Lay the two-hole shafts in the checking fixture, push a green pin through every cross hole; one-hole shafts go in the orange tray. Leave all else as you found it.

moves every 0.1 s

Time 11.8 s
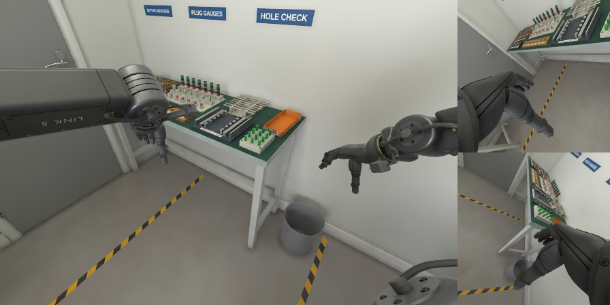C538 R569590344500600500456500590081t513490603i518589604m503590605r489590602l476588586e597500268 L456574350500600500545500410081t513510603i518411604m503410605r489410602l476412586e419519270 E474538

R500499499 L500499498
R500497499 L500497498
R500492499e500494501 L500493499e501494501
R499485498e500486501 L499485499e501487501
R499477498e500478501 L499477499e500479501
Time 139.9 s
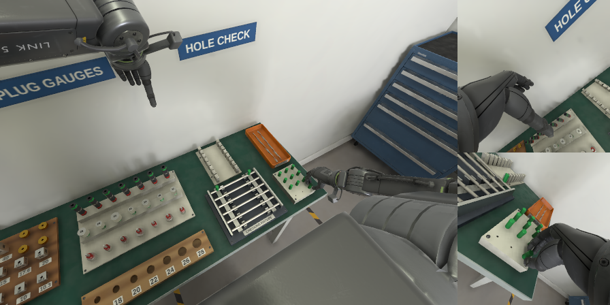C552 R579671347496600506451493587015t513526605i520553606m505553605r492534555l482533550e614572281 L452569351500600500548500412081t513510603i518411604m503410605r489410602l476412586e417514270 E471552

hold
hold
Rt500502499i499497499
Rt500503499i499495499
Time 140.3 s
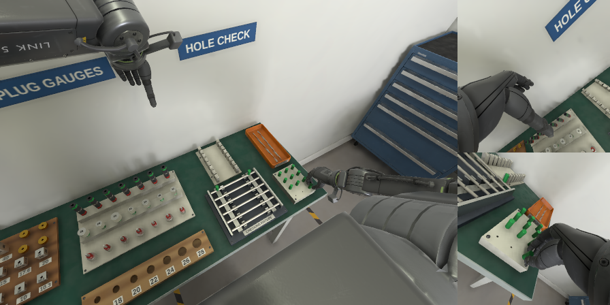C552 R578671347496600506451493587008t513528605i518550606m503547605r492534555l482533550e614572281 L452569351500600500548500412081t513510603i518411604m503410605r489410602l476412586e417514270 E471552

Rt500504498i499493498
Rt501505498i500493498
Rt501507498i500492497
Rt501508498
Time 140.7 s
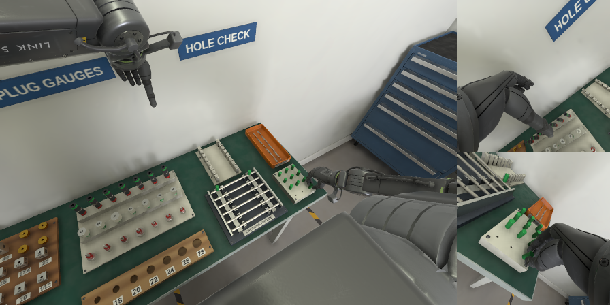C552 R578671347496600506451493587007t512528604i518548606m503547605r492534555l482533550e614572281 L452569351500600500548500412081t513510603i518411604m503410605r489410602l476412586e417514270 E471552

Rt502509498
hold
hold
hold
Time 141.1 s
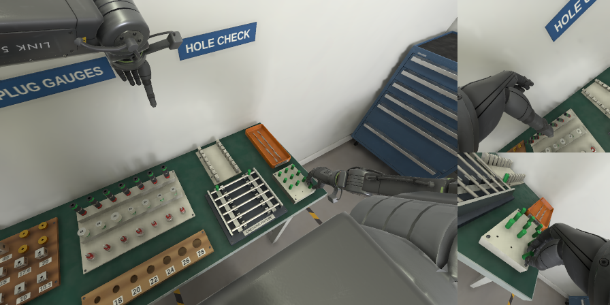C552 R578671347496600506451493587006t512529605i518548606m503547605r492534555l482533550e614572281 L452569351500600500548500412081t513510603i518411604m503410605r489410602l476412586e417514270 E471552

R500496499
R500492499
R500484499
R499478498
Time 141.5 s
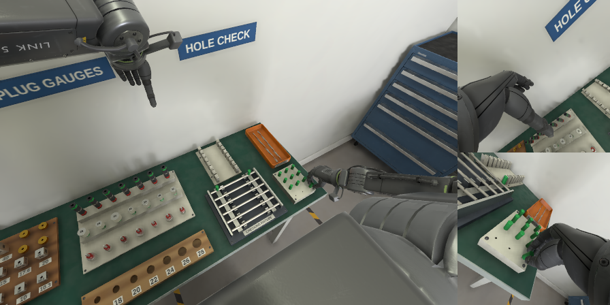C552 R579668347496600506451493587006t512529605i518548606m503547605r492534555l482533550e614571281 L452569351500600500548500412081t513510603i518411604m503410605r489410602l476412586e417514270 E471552

R497475499
R495476500500501499500e504490493
R492477500500500500500e503503483
R490478499e503508478
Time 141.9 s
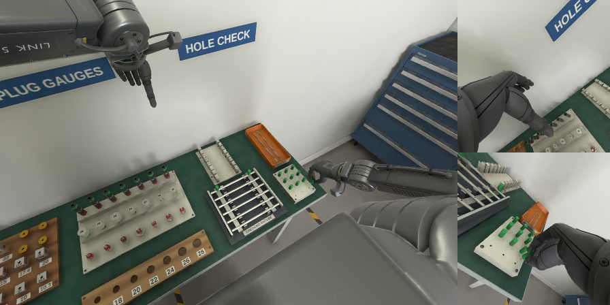C552 R577661348497600506451494587006t512529605i518548606m503547605r492534555l482533550e616567279 L452569351500600500548500412081t513510603i518411604m503410605r489410602l476412586e417514270 E471552

R477479500e499523474
R462481502e493535478
R445486506e486547487
R435491508e479552499
